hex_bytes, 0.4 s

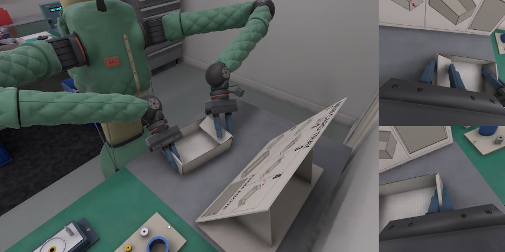R -49 564 457, 44 67 -61, -81 0 -59, 7. L 117 532 570, 11 76 -64, -87 -24 -43, 34. Base. Camera 585, -1 66 76, 100 2 0

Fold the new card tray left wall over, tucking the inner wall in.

800800800800800800EEF77A7A3871AE09D285DE3B800800800
